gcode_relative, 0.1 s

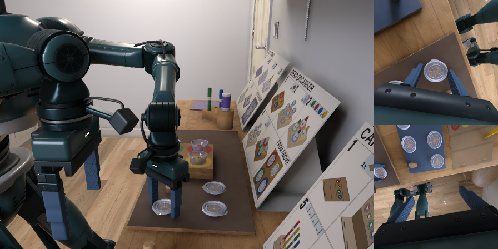R 315 -334 979, 1 1 -100, 0 -100 -1, 110. L 401 -97 826, -1 0 -100, -76 66 1, 61. Base. Camera 499 -728 1240, -7 94 -33, 100 7 0

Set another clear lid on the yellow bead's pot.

T2 G91 G1 X0.0 Y0.0 Z0.0 A0.0 B0.0 C0.0 S48.3
